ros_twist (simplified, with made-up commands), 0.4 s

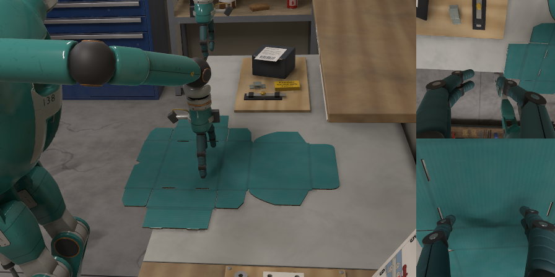R 544 -60 836, 4 1 -100, -1 100 1, 118, tips 0 -65 149, 12 68 149, -12 73 147. L 510 320 984, 0 0 -100, 0 -100 0, 39, tips 0 29 145, 12 -28 147, -12 -28 147. Base. Camera 742 -1320 1602, -13 86 -49, 99 12 -6

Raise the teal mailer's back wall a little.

right_twist: {linear: {x: 0.163, y: -0.009, z: -0.008}, angular: {x: 0.03, y: -0.29, z: 0.05}}
right_gripper: {position: 0.126}
right_thumb: {thumb_x: 0.000, thumb_y: -0.009, thumb_z: -0.001}
right_index: {index_x: 0.000, index_y: 0.004, index_z: 0.001}
right_middle: {middle_x: 0.000, middle_y: 0.000, middle_z: 0.000}
left_twist: {linear: {x: 0.000, y: 0.000, z: 0.000}, angular: {x: 0.00, y: 0.00, z: 0.00}}
left_gripper: {position: 0.039}
left_thumb: {thumb_x: 0.000, thumb_y: 0.000, thumb_z: 0.000}
left_index: {index_x: 0.000, index_y: 0.000, index_z: 0.000}
left_middle: {middle_x: 0.000, middle_y: 0.000, middle_z: 0.000}
cmd_vel: {linear: {x: 0.000, y: 0.000}, angular: {z: 0.000}}
